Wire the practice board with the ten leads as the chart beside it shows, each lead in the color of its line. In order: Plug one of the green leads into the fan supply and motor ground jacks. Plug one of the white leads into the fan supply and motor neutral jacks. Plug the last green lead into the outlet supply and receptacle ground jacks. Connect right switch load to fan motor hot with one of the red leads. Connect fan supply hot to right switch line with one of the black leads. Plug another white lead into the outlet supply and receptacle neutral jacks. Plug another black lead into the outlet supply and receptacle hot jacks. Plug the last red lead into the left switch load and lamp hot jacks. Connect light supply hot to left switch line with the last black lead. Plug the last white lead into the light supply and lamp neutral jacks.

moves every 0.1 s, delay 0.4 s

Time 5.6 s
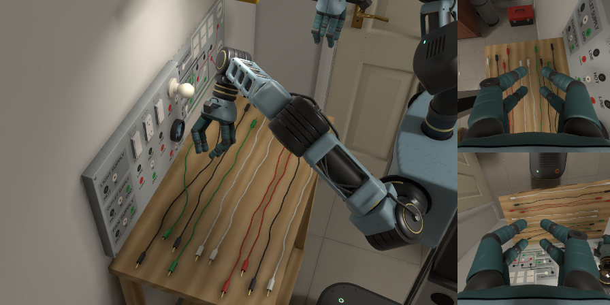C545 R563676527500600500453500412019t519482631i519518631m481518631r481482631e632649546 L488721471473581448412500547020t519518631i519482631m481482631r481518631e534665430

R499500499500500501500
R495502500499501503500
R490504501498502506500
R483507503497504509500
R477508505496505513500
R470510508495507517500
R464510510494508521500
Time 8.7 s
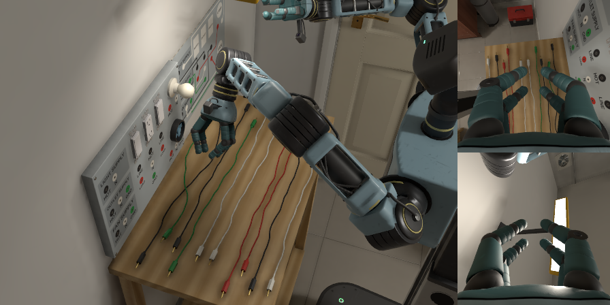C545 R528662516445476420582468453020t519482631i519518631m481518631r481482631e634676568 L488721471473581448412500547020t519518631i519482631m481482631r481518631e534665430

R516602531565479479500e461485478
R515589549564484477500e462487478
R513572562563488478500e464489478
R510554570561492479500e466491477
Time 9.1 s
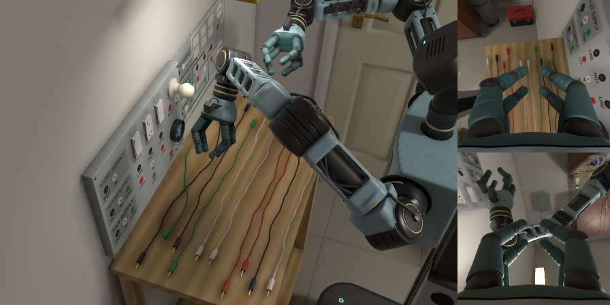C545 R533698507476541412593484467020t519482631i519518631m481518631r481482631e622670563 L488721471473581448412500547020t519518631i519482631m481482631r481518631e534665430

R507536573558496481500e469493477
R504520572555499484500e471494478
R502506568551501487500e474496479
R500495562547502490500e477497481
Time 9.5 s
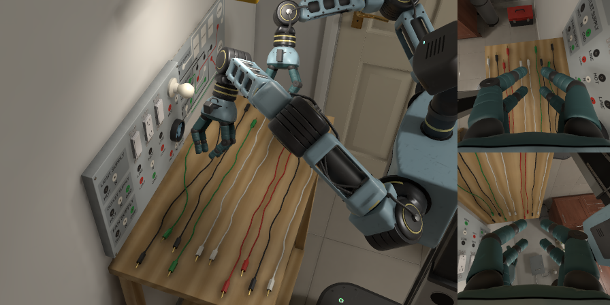C545 R538722522501585448594482471020t519482631i519518631m481518631r481482631e612667557 L488721471473581448412500547020t519518631i519482631m481482631r481518631e534664430

R498487553543503492500e479498482
R497482544538503494500e482499484
R497481535532503496500e484499486
R497482527526502497500e487500488
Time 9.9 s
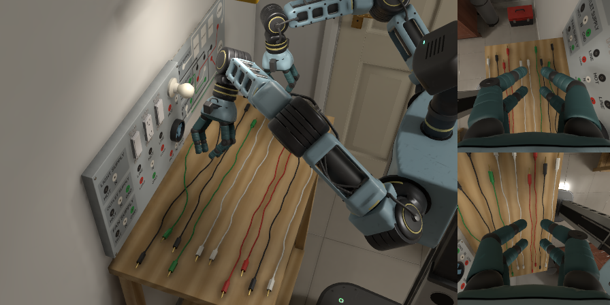C545 R539730546518598501591484463020t519482631i519518631m481518631r481482631e604666551 L488721471473581448412500547020t519518631i519482631m481482631r481518631e534665430

R498485520520502498500e490500491
R499489513514501499500e492501494
R500493507509501500500
hold
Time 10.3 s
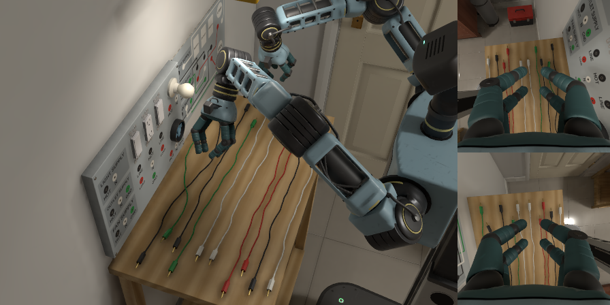C545 R539725561525589538589494455020t519482631i519518631m481518631r481482631e600665547 L488721471473581448412500547020t519518631i519482631m481482631r481518631e534664430

hold
hold
hold
R501501499 L501501499
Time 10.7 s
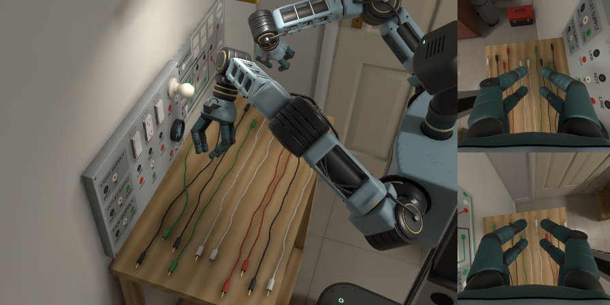C545 R538721566527582551588500453020t519482631i519518631m481518631r481482631e599665546 L488721471473581448412500547020t519518631i519482631m481482631r481518631e534664430

R501506499e497509499 L501506499e500509502
R501513499e497516499 L501513499e500516502
R501522499e497524499 L501522499e500524502
R500529499e497529500 L500529499e499529502
R501533499e497531500 L501533499e498531502
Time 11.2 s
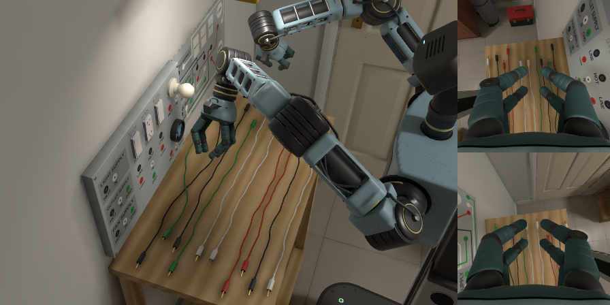C545 R538721566527581551588500453020t519482631i519518631m481518631r481482631e598665546 L488721471473581448412500547020t519518631i519482631m481482631r481518631e534665430

R501532499e497531500 L501532499e498531501
R501529499e498530500 L501530499e499531501
R501528499e498530500 L501528499e499530501
R501526499e498529499 L501527499e499530501
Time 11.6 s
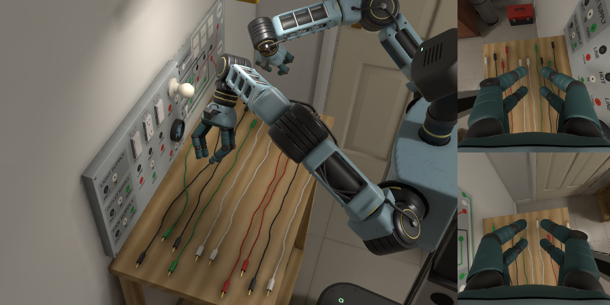C545 R538730566527581551588500453020t519482631i519518631m481518631r481482631e598673546 L488730471473581448412500547020t519518631i519482631m481482631r481518631e534672430

R501526499e498529499 L501527499e500530501
R501526499e498530499 L501527499e500530501
R501528499e498531500 L501528499e500530501
R501527499e498530500 L501527499e500530501
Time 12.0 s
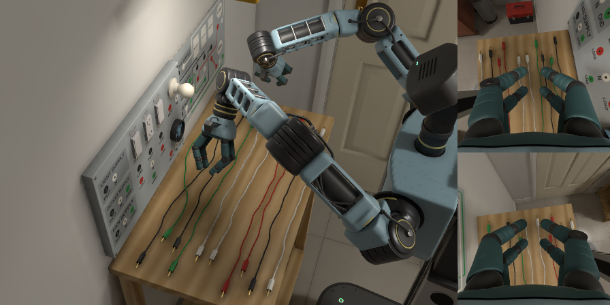C545 R538739566527581551588500453020t519482631i519518631m481518631r481482631e598681546 L488739471473581448412500547020t519518631i519482631m481482631r481518631e534681430

R501528499e498530500 L501528499e499530501
R501527499e498529499 L501527499e499530501
R501526499e498529499 L501526498e500529501
R501522499e499528498 L501522498e501528501
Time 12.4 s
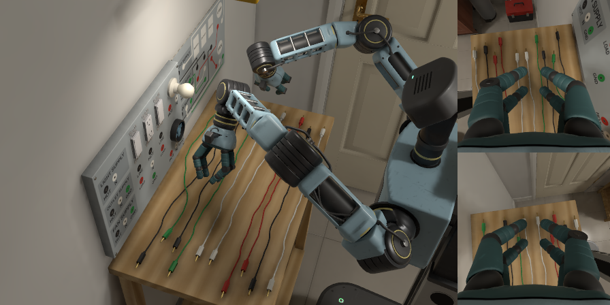C545 R538747566527581551588500453020t519482631i519518631m481518631r481482631e598690546 L488747471473581448412500547020t519518631i519482631m481482631r481518631e534690430

R501516499e499523498 L501516499e501523501
hold
hold
L501501499
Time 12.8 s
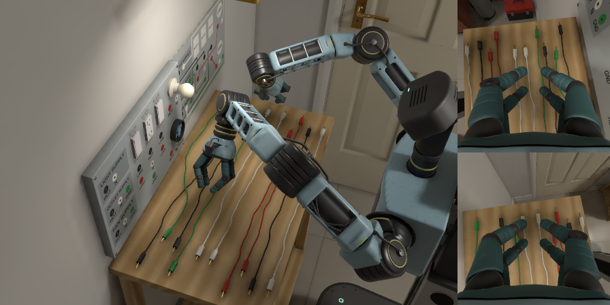C545 R538756566527581551588500453020t519482631i519518631m481518631r481482631e598699546 L488756471473581448412500547020t519518631i519482631m481482631r481518631e534698430

hold
hold
B502498503
B509490516
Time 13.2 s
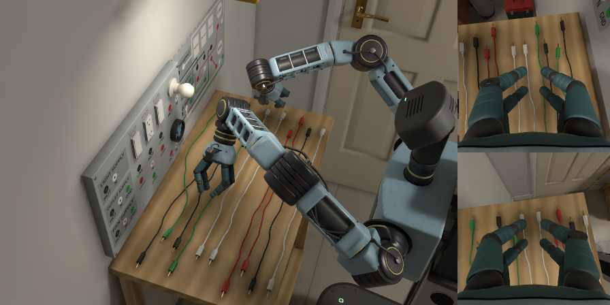C545 R538758566527581551588500453020t519482631i519518631m481518631r481482631e598702546 L488758471473581448412500547020t519518631i519482631m481482631r481518631e534702430

B518479533
B525472545
B525473544
B518480532
hold
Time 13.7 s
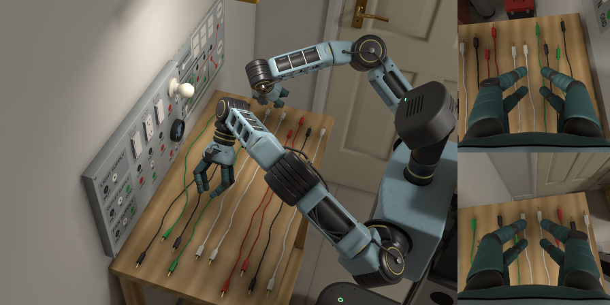C545 R534758566525581553590501456020t519482631i519518631m481518631r481482631e592702550 L487758469474581448410500544020t519518631i519482631m481482631r481518631e534702431

hold
hold
hold
hold
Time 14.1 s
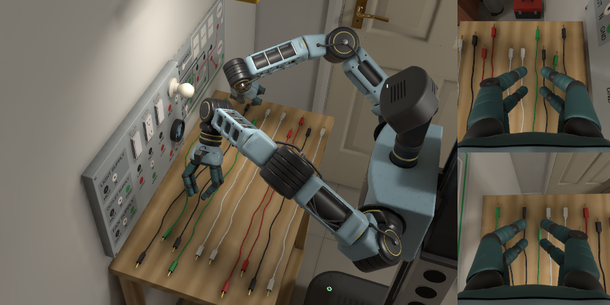C545 R516759571520582554594500466020t519482631i519518631m481518631r481482631e580702557 L480759469481581445406501534020t519518631i519482631m481482631r481518631e533702433

hold
hold
hold
hold
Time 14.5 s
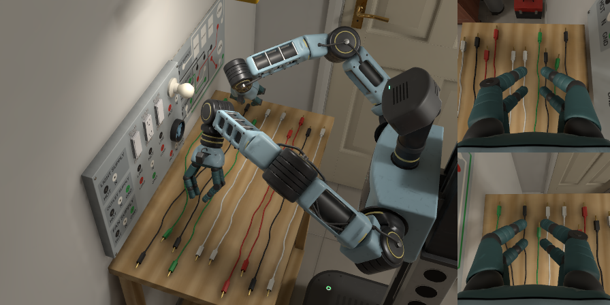C545 R518758568520581555594500466020t519482631i519518631m481518631r481482631e580702557 L482758467480581445406500534020t519518631i519482631m481482631r481518631e533702433

hold
hold
R495506508503499499500 L496506497498502502500
R490513517507497498500 L490512494495504505500
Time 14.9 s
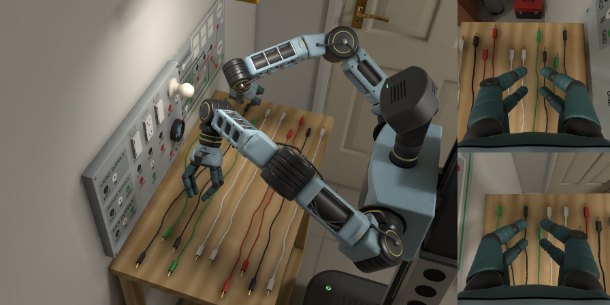C545 R518758569520581555594500466020t519482631i519518631m481518631r481482631e580702557 L482758467480581445406500534020t519518631i519482631m481482631r481518631e533702433

R483521529512495497500e481523499 L482521490491507508500e491514504
R478527537516493496500e478532501 L474528488488509510500e486522503
R474529542518491496500e476539502 L470530486486510510500e483527503
R471528544518490496500e477542501 L468529486485511509500e483530505
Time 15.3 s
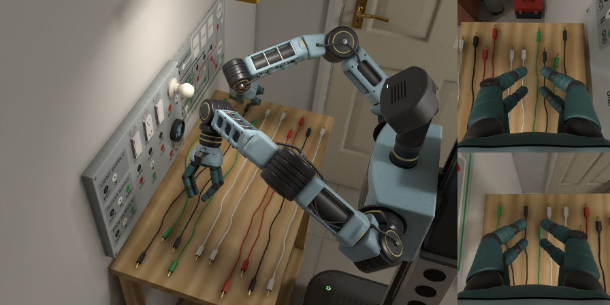C545 R517759570520581556594500466020t519482631i519518631m481518631r481482631e579703556 L481759467479581445406500535020t519518631i519482631m481482631r481518631e533702433

R471524540517489496500e478541498 L469524487485510507500e485531507
R471521535515490497500e480541497 L471520488485508505500e489530510
R474520527512491498500e482539495 L475519492488506503500e490530510
R478519521508493498500e485536494 L480517495491504502500e491529509
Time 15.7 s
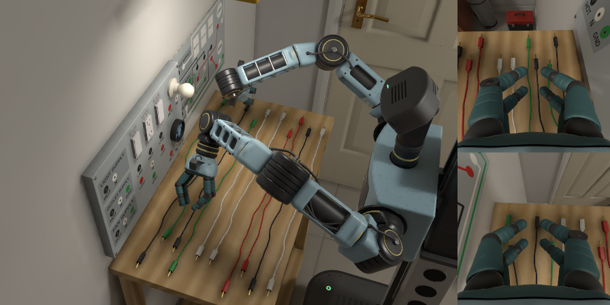C545 R510767582519570569596501473020t519482631i519518631m481518631r481482631e572713557 L473767464467571438410496543020t519518631i519482631m481482631r481518631e528709434

R486514513505495499500e490525495 L487513497494503501500
R493508506e494516497
hold
hold
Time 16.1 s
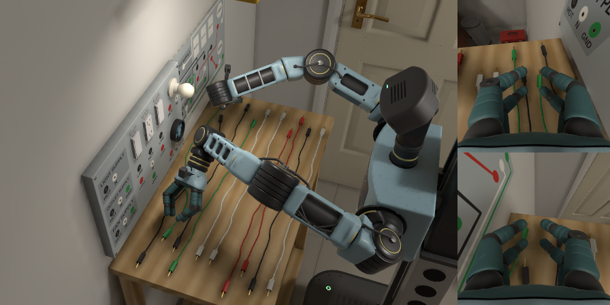C545 R500773593514559580598500482020t519482631i519518631m481518631r481482631e567725556 L463774460458559431414499551020t519518631i519482631m481482631r481518631e525718437

hold
hold
R499502498505500500500 L500502500496500503500
R498505497509500499500t500501499i500498499m500498499r500502499 L500505501493499505500t500498500i500501500m500501500r500499500
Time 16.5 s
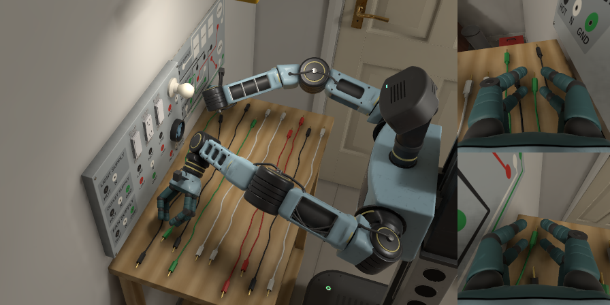C545 R497776595512556582599500486020t519482631i519518631m481518631r481482631e566728556 L461776460457556430415501553020t519518631i519482631m481482631r481518631e524721437

R497509496511500498500t500504499i500493498m500493498r500507498 L500509501490499506500t500496498i500506498m500506498r500494498
R497511496512500498500t500501500i500499500m500499500r500501500 L500512501490499506500t500497500i500503500m500503500r500497500e501524516
R498513497510500499500t500502500i500496499m500496499r500504499 L500514500491499506500t500497499i500505499m500505499r500495499e500525513
R499514497508500499500t500499501i500502501m500502501r500498501e493522491 L501515500493500505500t500501501i500499501m500499501r500501501e499524510
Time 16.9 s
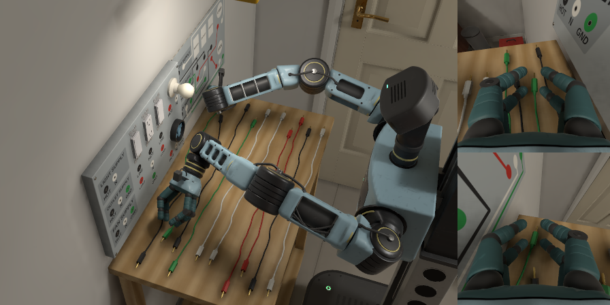C545 R497777595512553584599500486019t519482631i519518631m481518631r481482631e565729554 L460777460455553428415500553020t519518631i519482631m481482631r481518631e524722439

R500513497 L501513499t500497499i500505499m500505499r500495499
R501511498503500500500t500504501i500497501m500497501r500503501 L502511500t500496501i500504501m500504501r500496501
R502508499t500505500 L501508499t500496500
R502506499t500506500i500495500m500495500r500505500 L501506499t500496501i500504501m500504501r500496501
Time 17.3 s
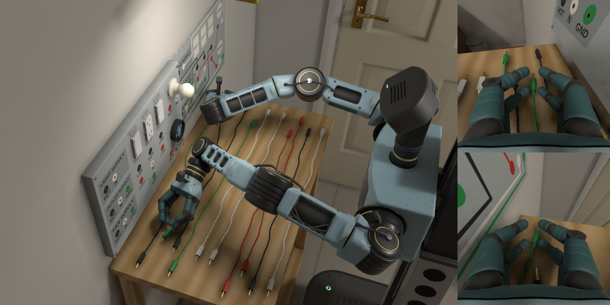C545 R496780595513543589599500486014t519485631i519514630m481514630r481486630e562734551 L460781460453543423414500552012t519515631i519487631m481487631r481514630e524728443

Rt500506500i500494500m500494500r500505500 L501504499t500495500i500505500m500505500r500495500
Rt500506500i500494500m500494500r500506500 Lt500495500i500506500m500500499r500499500
Rt500506500i500495500m500494500 Lt500494499i500506499m500500499r500500499
Rt500506500i500494500m500496500r500506500 Lt500494500i500506500
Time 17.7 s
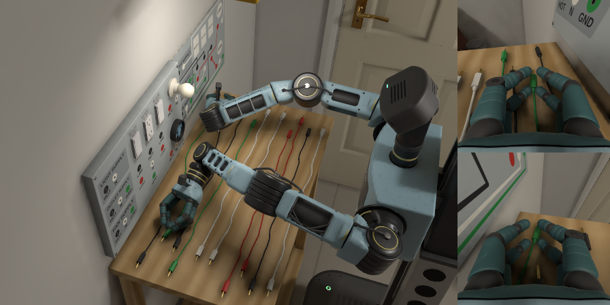C545 R496783594513541590599500486006t519489631i519511631m481512631r481488631e562738550 L460784460452541422415500552003t519510631i519491631m481490632r481510632e524731444

Rt500506499i500494499m500498499r500502499 Li500506499
Rt500506499i500493499r500501499 Lt500494499
R500503501t500505498i500494497m500493497r500507497 Lt500495497i500509496m500506498r500493498
Rt500507497i500490495m500489496r500510496 L500500499t500493496i500511494m500508497r500491497
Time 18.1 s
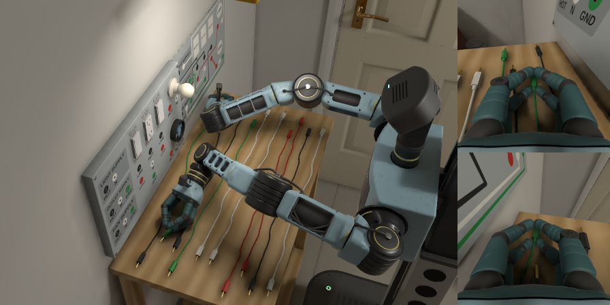C545 R496783594513540591599500485000t519495632i519508632m481511633r481492632e561738550 L460784460452541422415500552000t519506632i519493633m481490631r481510631e524732444

R500500500m500488496r500511496 L500498499
R500496500 L500495500i500511495r500491497
R500492500 L501490500
R500487499 L502486501
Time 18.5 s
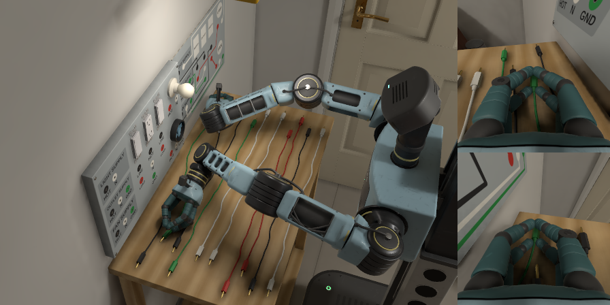C545 R496783594513540590599500485000t519496632i519507632m481511632r481493631e561738550 L460784460452541422415500552000t519505632i519494632m481491631r481510631e524732444

R501482497 L503482501500499500500
R502481496 L504482501
R501485497 L503486501
R501492498
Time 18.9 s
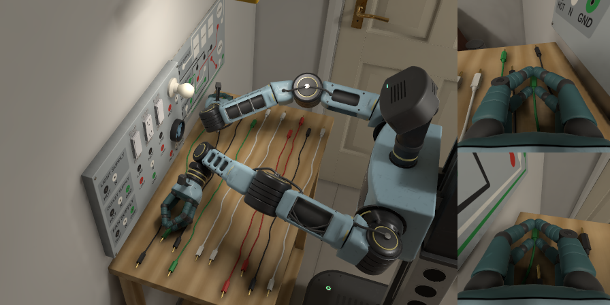C545 R495781594513541590599500486000t519496632i519507632m481510632r481493632e562737550 L460781461452541422415500552000t519505632i519494632m481491631r481509631e524730443

hold
hold
hold
hold
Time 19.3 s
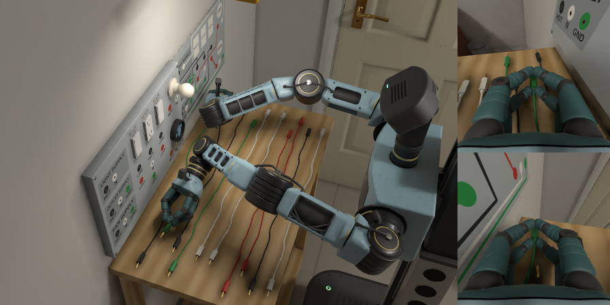C545 R495777593513541590599500486000t519496632i519507632m481510632r481493632e562734550 L460778461453541422414500551000t519505632i519494632m481491631r481509631e525728444

hold
R502499500
hold
hold
hold
hold
hold
R502499499
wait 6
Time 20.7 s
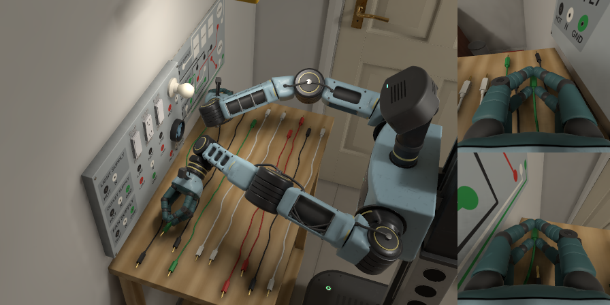C545 R495777593513541590599500486000t519496632i519507632m481510632r481493632e562734550 L460777461453541422414500551000t519505632i519494632m481491631r481509631e525728444

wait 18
R505494496499495502500 L504492496501505501500
R509490493498490504500 L507485493503511501500
R512489490497484506500 L507481489504517502500
R512491489496480507500 L505480486506520502500
R509494487495478508500 L501482485506523501500
R506496485494477508500 L498484485506524500500e500472448
R504497481494477509500 L497486485506524500500e499482444
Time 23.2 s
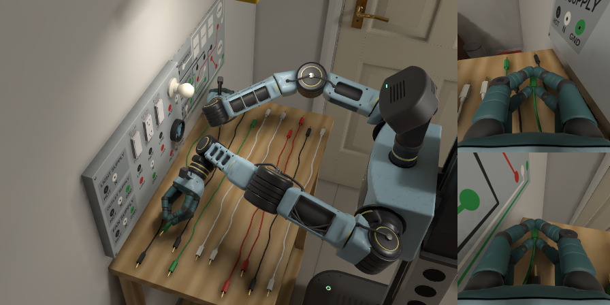C545 R497775592504542591600503494000t519496632i519507632m481510632r481493632e566728557 L461774460446542427419498559000t519505632i519494632m481491631r481509631e524721438

R503496477495477509500 L497486485505524501500e499490440
R501495472495477509500 L497486485505524501500e500497438
R500494469495477509500 L497486486505524501500e502502437
R499493465495477509500 L497487487504524501500e504508436
